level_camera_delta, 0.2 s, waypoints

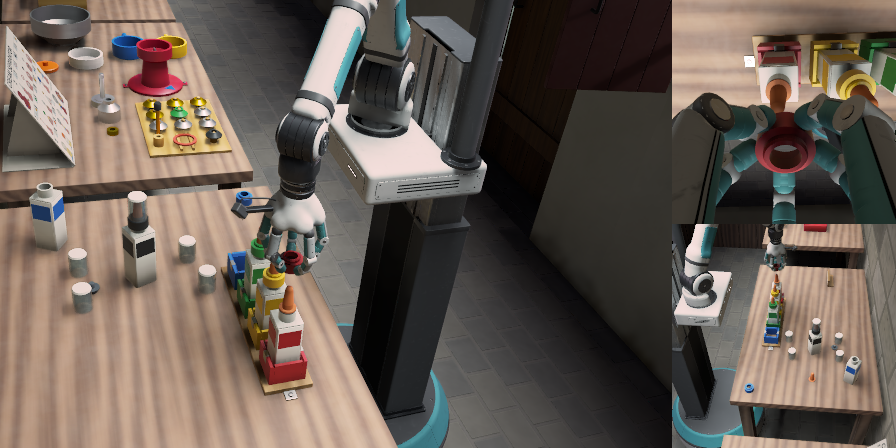R 8 808 1051, 0 100 0, 59 0 81, 39, tips 0 -24 146, 24 -7 146, 17 23 146, -17 24 147, -25 -8 146. Base. Camera 1093, 6 56 82, 99 -11 0

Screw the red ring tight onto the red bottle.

R504523493499495500485t500515492i479506488m486485490r516481487l518507491 B500500500
